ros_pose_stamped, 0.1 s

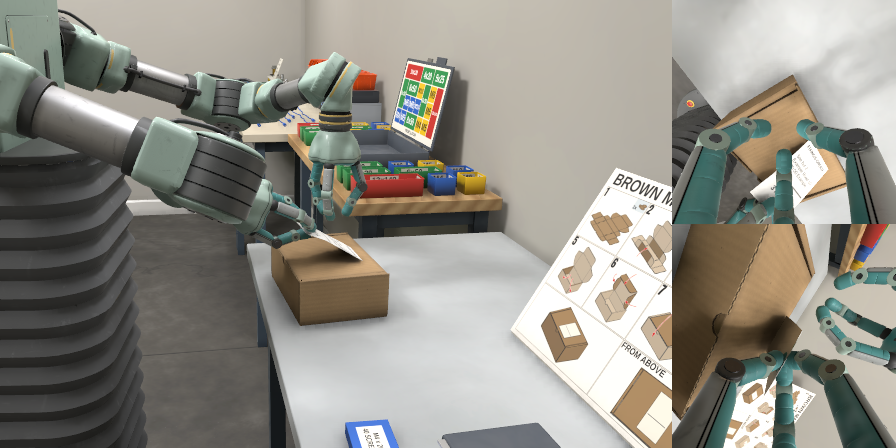R 497 96 133, 83 32 -45, 44 10 89, 0, tips 0 -8 146, 5 3 145, -6 3 146. L 551 202 136, 0 0 -100, 98 21 0, 32, tips 0 24 147, 21 -12 146, -21 -12 147. Base. Camera 468 -1015 478, 7 95 -29, 100 -7 2
right_pose: {position: {x: 0.4970, y: 0.0961, z: 0.1334}, orientation: {x: 0.503, y: 0.686, z: 0.443, w: 0.282}}
right_gripper: {position: 0.0000}
right_thumb: {thumb_x: 0.0000, thumb_y: -0.0083, thumb_z: 0.1459}
right_index: {index_x: 0.0052, index_y: 0.0030, index_z: 0.1455}
right_middle: {middle_x: -0.0056, middle_y: 0.0035, middle_z: 0.1460}
left_pose: {position: {x: 0.5505, y: 0.2016, z: 0.1362}, orientation: {x: 0.627, y: 0.779, z: -0.002, w: 0.001}}
left_gripper: {position: 0.0315}
left_thumb: {thumb_x: 0.0000, thumb_y: 0.0237, thumb_z: 0.1468}
left_index: {index_x: 0.0206, index_y: -0.0119, index_z: 0.1464}
left_middle: {middle_x: -0.0207, middle_y: -0.0118, middle_z: 0.1466}
base: {forward: 0.0000, left: 0.0000, turn_left: 0.000}

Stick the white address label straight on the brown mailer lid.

right_pose: {position: {x: 0.4942, y: 0.0953, z: 0.1139}, orientation: {x: 0.525, y: 0.705, z: 0.407, w: 0.247}}
right_gripper: {position: 0.0007}
right_thumb: {thumb_x: 0.0000, thumb_y: 0.0034, thumb_z: 0.1392}
right_index: {index_x: -0.0089, index_y: -0.0049, index_z: 0.1355}
right_middle: {middle_x: 0.0095, middle_y: -0.0053, middle_z: 0.1358}
left_pose: {position: {x: 0.5564, y: 0.1559, z: 0.1259}, orientation: {x: 0.627, y: 0.779, z: 0.000, w: 0.000}}
left_gripper: {position: 0.0318}
left_thumb: {thumb_x: 0.0000, thumb_y: 0.0239, thumb_z: 0.1469}
left_index: {index_x: 0.0204, index_y: -0.0119, index_z: 0.1464}
left_middle: {middle_x: -0.0210, middle_y: -0.0119, middle_z: 0.1467}
